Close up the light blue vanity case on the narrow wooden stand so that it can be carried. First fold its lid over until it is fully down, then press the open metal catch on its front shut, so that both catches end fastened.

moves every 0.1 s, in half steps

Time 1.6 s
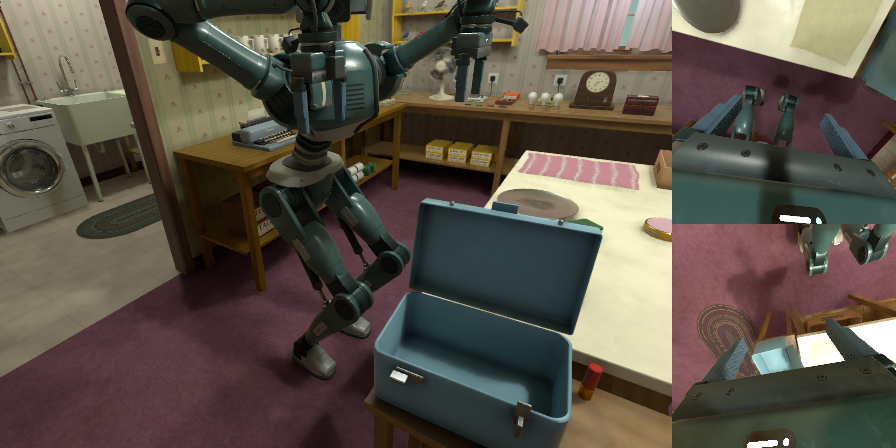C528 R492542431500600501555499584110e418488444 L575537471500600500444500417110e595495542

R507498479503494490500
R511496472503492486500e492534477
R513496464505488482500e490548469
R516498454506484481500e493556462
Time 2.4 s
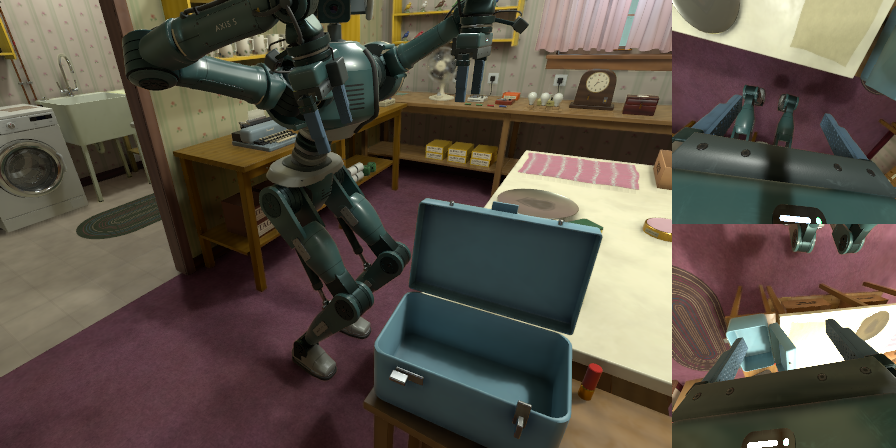C528 R500543412526596513530479593110e417509430 L575537471500600500444500417110e595495542

R542528436505468478500e533578443
R552536438502466480500e549576440
R561542442501464482500e559570441
R571544450499460486500
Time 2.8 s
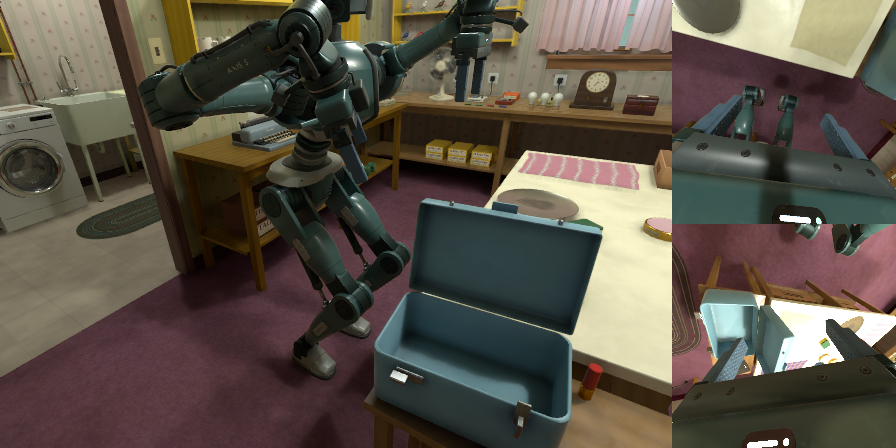C528 R511550399535591524502474597110e426525417 L575537471500600500444500417110e595495542

R580548457495456488500e589554446
R590548465491454491500e597540453 Le500500500
R597542473489454494500e605526457
R597532480485452499500e611510465
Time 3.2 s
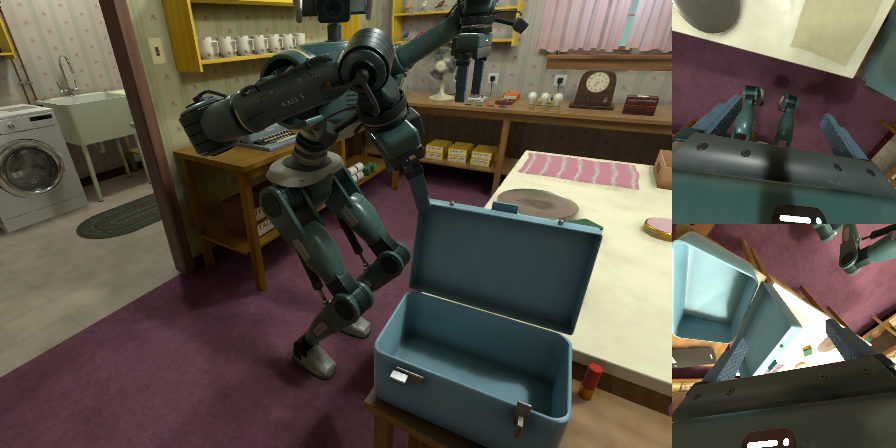C528 R530559392530590530467480592110e446534407 L575537471500600500444500417110e595495542

R595528488481452501500e613500473
R591520493479452505500e607488483
R587510495477454505500e608482491
R580500496476458507500e598472499 Le500500500
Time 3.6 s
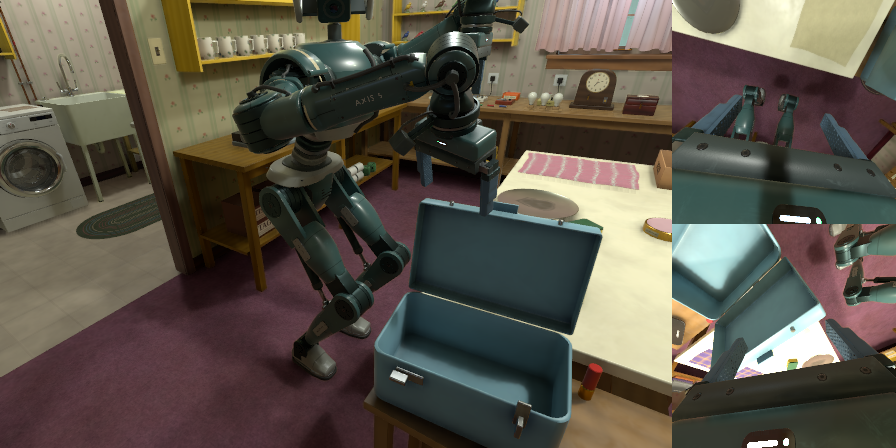C528 R549562390517595525438491578110e470533403 L575537471500600500444500417110e595494542

R570494497476460507500e586466506 L500500500
R561486497475464509500e578464511
R554482498476468510500e569464515
R543480496479474509500e562466516
